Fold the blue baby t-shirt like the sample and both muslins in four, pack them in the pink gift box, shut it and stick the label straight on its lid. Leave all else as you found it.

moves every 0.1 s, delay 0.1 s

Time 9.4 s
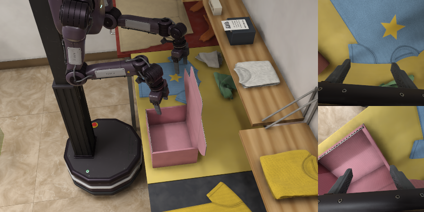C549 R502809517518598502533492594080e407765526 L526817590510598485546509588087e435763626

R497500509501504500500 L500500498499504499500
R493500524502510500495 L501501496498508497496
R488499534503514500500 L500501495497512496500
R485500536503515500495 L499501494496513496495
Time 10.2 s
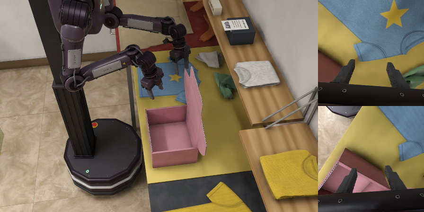C549 R494810539519598502562486578060e405764517 L527818586512596473570511570068e437763626

R489501529503514501500 L500501493497513496500
R488502528502514503496e523499480 L500501493497513496495e510498504
R488503526501514504500e525498481 L500501493496513496500e512497506
R489505523501514505497e522499490 L500502494496513497495
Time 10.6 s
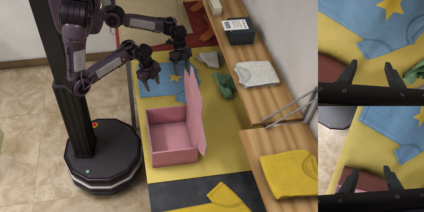C549 R489811551517599501578486562053e411764508 L528819582512593466583509554059e439762627

R489506523501513505500e519501499 L500501494496512497500
R489506524501513504497e516501504 L500501494496512496496
R488507523501514504500 L500501494496513496500
R488508522501514504496 L500501494497513496495
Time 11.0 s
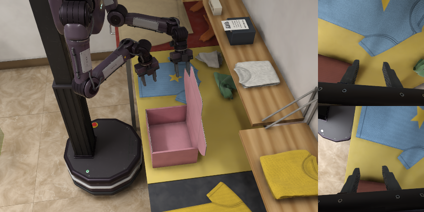C549 R485814561510599499589491544047e421763505 L528820579509591459593507537050e443761628

R489509521501514504500 L500501493497513496500
R489510520501514504497e499504518 L500501493496513496495
R489511518501514504500e494504519 L500501494496513496500
R489511516501514504500e494504520 L500501494497512496500
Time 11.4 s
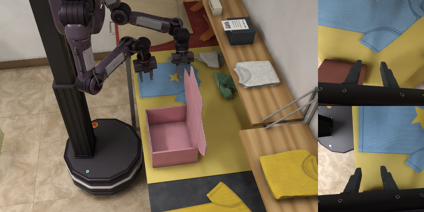C549 R480819570503600498597497523040e424764511 L529821576506588452598503517040e448759629

R492508512501510503500e495503515 L499501495498509497500
R496503506 L499499498499504499500
R498500501
hold
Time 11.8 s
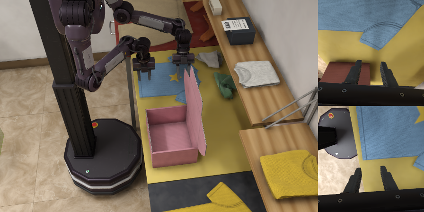C549 R478822574500600499599500512040e422765516 L529822575503586450600500506040e451758630

hold
hold
hold
R499498500 L498499500
hold
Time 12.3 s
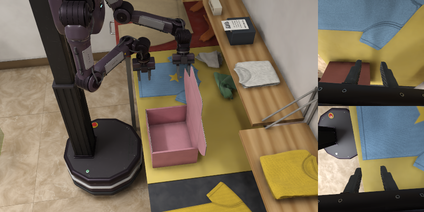C549 R478822574500600499599500512040e422765516 L529822575503586450600500507040e451758630

R499499500
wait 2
R499500500 L499500500
R499505500e500506503 L499505500e503504500
R499513500e501514502 L499513501e503512500
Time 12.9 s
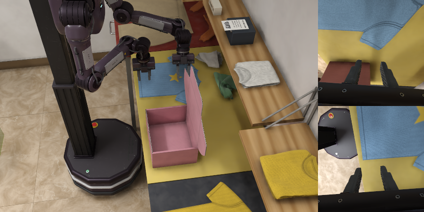C549 R478822574500600499599500512040e422765516 L529822574503586450600500507040e451758630

R499520500e499520503 L499520501e502519501
R499525500e495522506 L499524500e503520501
R499525500e495521506 L499524500e503519501
R499521500e499521503 L499520500e502519500
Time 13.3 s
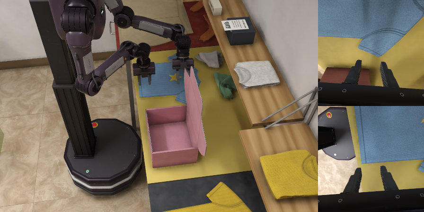C549 R478832574500600499599500512040e420773517 L529832575503586450600500507040e451765630

R499518500e501520501 L499518500e502519499
R499517500e503520499 L499517500e502519499
R499512500e508518495 L499512500e502518499
hold
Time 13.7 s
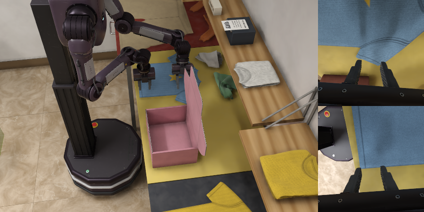C549 R478840574500600499599500512040e420782517 L529840575503586450600500507040e451774630

hold
hold
hold
hold
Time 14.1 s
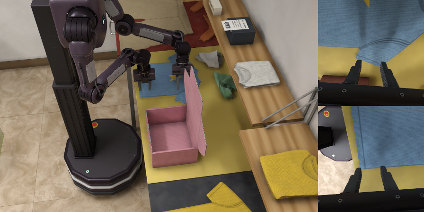C549 R478840574500600499599500512040e422784516 L529840575503586450600500507040e451776630

R500504500500501500500 L500503495
R500508499 L501507490
R500509498 L502508488
R499510499 L502508489
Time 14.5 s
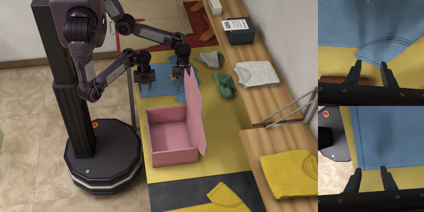C549 R478843574500600499599500511040e420784518 L529843572503586450600500507040e452776630

R500510499 L501508489
R500510499501501500500 L501508489
R500509499 L502507488
R499509499 L502507489
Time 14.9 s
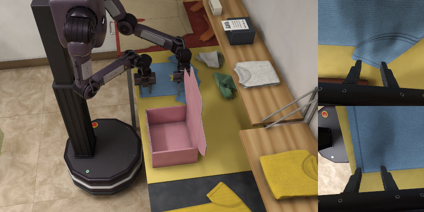C549 R479847573499600500599501510040e414784524 L530846567503586450600500507040e454774628

R499505499 L501504494
hold
hold
hold
R499500500 L498500500
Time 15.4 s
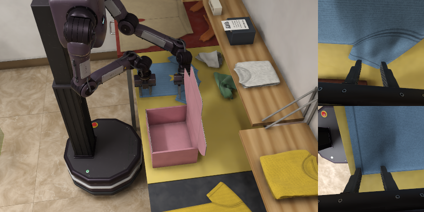C549 R478849573500600500599500510040e411784527 L531848565503586450600500507040e456773627

hold
R499500500 L499501499
R499501500
hold
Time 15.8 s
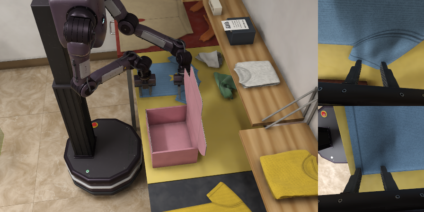C549 R478849573500600500599500510040e411784527 L531849564503586450600500507040e456773627

L499499500
L499500499
R500500500 L499501499
R500501500
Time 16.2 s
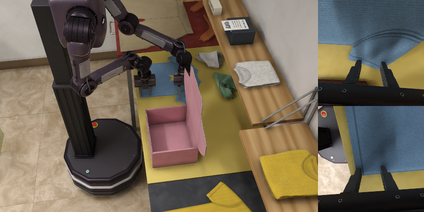C549 R478850573500600500599500510040e411784527 L531849564503586450600500507040e456773627

L499500500
L499501499
R499500500
hold
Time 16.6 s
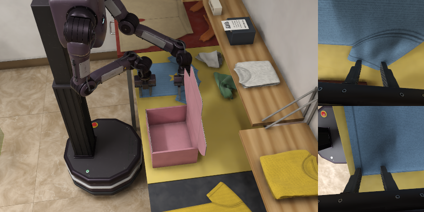C549 R479850573500600500599500510040e411784528 L531850564503586450600500507040e457773626

R499500500 L499500500
R499500500
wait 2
R499500500
R499501500 L499501499
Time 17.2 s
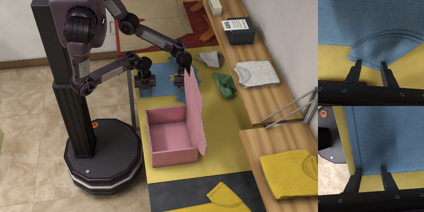C549 R478850573500600500599500510040e410784528 L531850564503586450600500507040e457773626

R499501500 L499502498
R499501500 L499502498
hold
R499501500 L498502499
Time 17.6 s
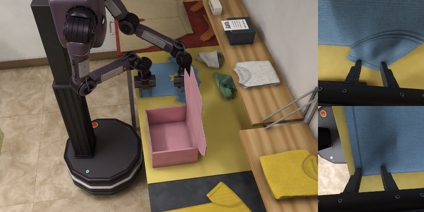C549 R478851573500600500599500510040e410784529 L531850563503586450600500507040e457772626

R500501500 L498503499
R500501500 L498503499
hold
R499502500 L498504499
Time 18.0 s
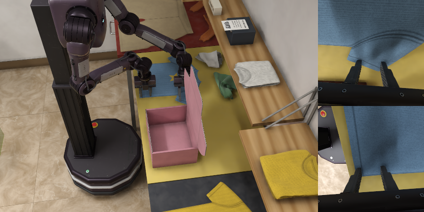C549 R478851573500600500599500510040e410784529 L531850563504586450600500507040e458772626

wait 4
R499502499
hold
hold
hold
R499502499500500500494 L498503499500500500494
hold
L498504500
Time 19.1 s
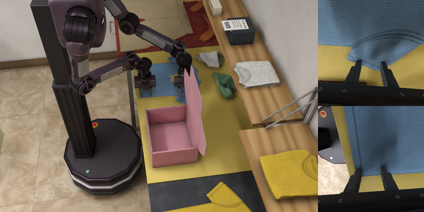C549 R479851573500600501599500510040e409784530 L531850563504586449600500506040e458772626

hold
hold
hold
R499502499499500500495 L498504500501500501495
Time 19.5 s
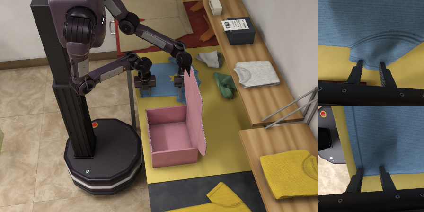C549 R478851573500600501599500510034e409784530 L531850563504586449600499506034e458772626

R500502499
L497504500
L497504500
R500502500500500500495 L497504500500500500495
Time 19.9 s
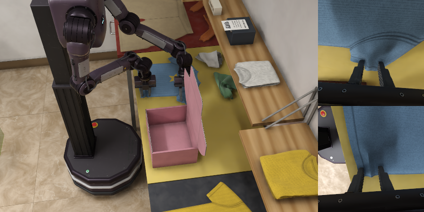C549 R479851573500600500599500510030e410784529 L532850563503586450600500506029e458772626

R501502500
R502502499500500500494 L497504500501500501494
R503502499
R503502500500500500495 L498504500500500500495
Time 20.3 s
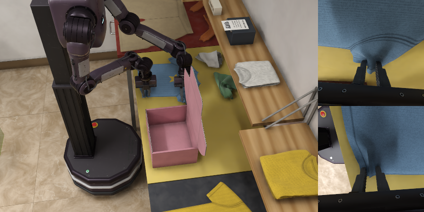C549 R479851573499600500599501510019e410784530 L531850562503586450600500506019e458772626

R503502500
R503502500500500499495 L497505501500500501495
R504502500
R503502499499500500497 L497505501501500500497
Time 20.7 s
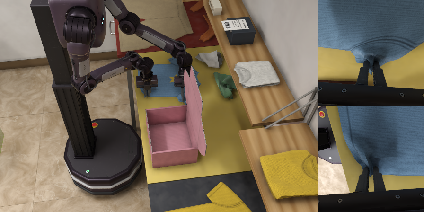C549 R481851573500600501599500510009e411784531 L532850562503586449600500506009e458772626

R503502499
R502502500
hold
hold
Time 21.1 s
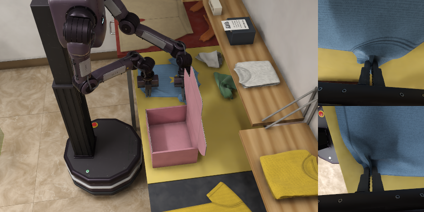C549 R482851573500600500599500510005e412784531 L531850562504586449600499506005e458772626

R500503499
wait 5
R500502499
hold
hold
R499503500
hold
hold
R499502499
hold
hold
hold
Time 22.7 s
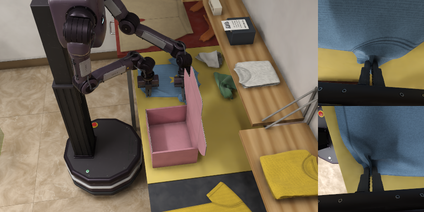C549 R482851573500600500599500510005e413784531 L531850562504586449600499506005e458772626

hold
hold
hold
hold
R499501499
hold
R499502500
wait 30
L498505500e505497502
Le511494507
Le515492510
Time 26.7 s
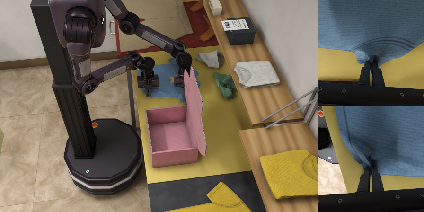C549 R482851573500600500599500510005e413784531 L532850562504586450600499506004e459771626

Le515490510
Le515490509
Le514489508
Le514489506
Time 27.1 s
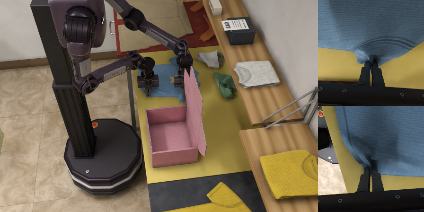C549 R482851573500600500599500510005e413784531 L532850562504586450600499506004e464768631

Le513489505
Le512489504
Le512489503
Le511489503
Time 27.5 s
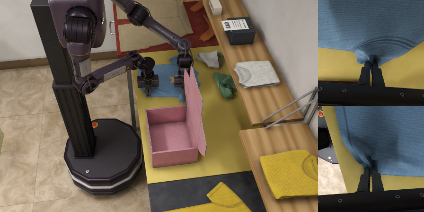C549 R482851573500600500599500510005e413784531 L532850562504586450600499506004e470764634

Le511489502
Le510488502
Le510488501
Le509489500
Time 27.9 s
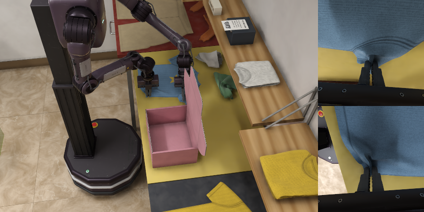C549 R482851573500600500599500510005e413784531 L532850562504586449600499506004e474759637

Le509489500
Le509488499
Le508488499
Le508488498
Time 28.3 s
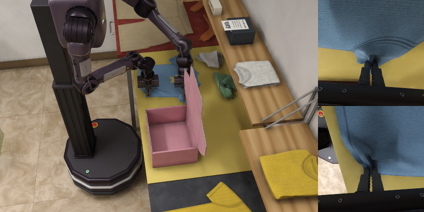C549 R482851573500600500599500510005e413784531 L532850562504586449600499506004e478754638

Le508488497
Le507488496
Le507488495
Le506488494
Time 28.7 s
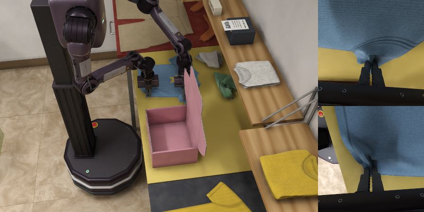C549 R482851573500600500599500510005e413784531 L532850562503586449600499506004e482748639

Le506488493
R499498501500499500500 L497501504501498501500e506488499
R499491504501497499500 L497493509502496500500e505488511
R500484506501495498500 L498485513502495499500e505486521
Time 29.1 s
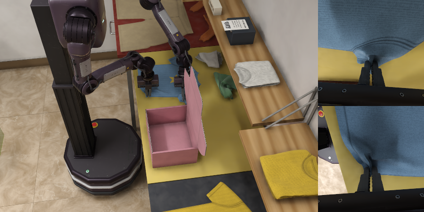C549 R482851574500600500599500511005e413784530 L531850562504586450600500507004e486742638

R499481508500495497500 L499478515501494499500
R498481507500495497500 L499477516502494499500
R499481506501495498500 L499477515502494499500
R500481505501495498500 L499478516502495499500
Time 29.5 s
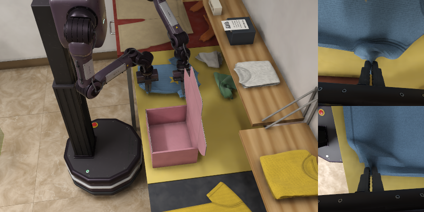C549 R482844577504600501598496518005e418785523 L531842569509588453599498515004e488735649

R501481504501495498500 L500478517502495499500
R502480503501494497500 L501477518501493499500
R502480502501491495500 L501476519500491499500
R503479502501489494500 L501475521499489498500e494486526
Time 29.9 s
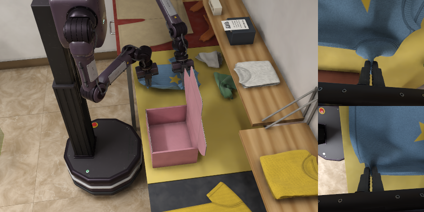C549 R483835578507600503596492526005e424784517 L532833576515589456597496524004e487729660

R505478502501489493500 L502475523499488498500
R507478502501489493500 L503475525499488498500
R509478502501489493500 L504474525499489498500
R511477502501489493500 L504474526499489498500
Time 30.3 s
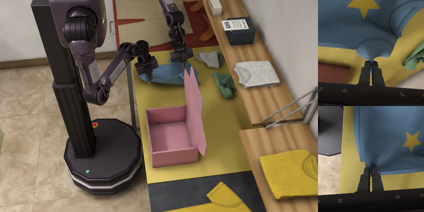C549 R486826579516598506589483541005e428783510 L533821587525587458591493541004e483723672

R511477502501489493500 L504473526499489498500
R512477502502489493500 L504473526499488498500e487485522
R513477502502489493500 L504473526499488498500
R512478502501489493500 L503475525499489498500
